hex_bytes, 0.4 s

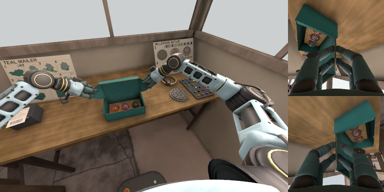R 13 380 468, -61 77 22, -33 1 -94, 0, tips 19 -6 130, 19 7 130, -19 7 131, -19 -6 131. L -286 381 392, 42 76 49, -75 -1 66, 0, tips 18 5 131, 19 -8 130, -19 -8 131, -19 5 130. Base. Camera 1351, 0 73 69, 100 0 0

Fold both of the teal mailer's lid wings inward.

7F38B9804A3B7F8A87FFF8008008008008008008008008008008008007F67508125BF7F156BFFF800800800800800800800800800800800800800800800
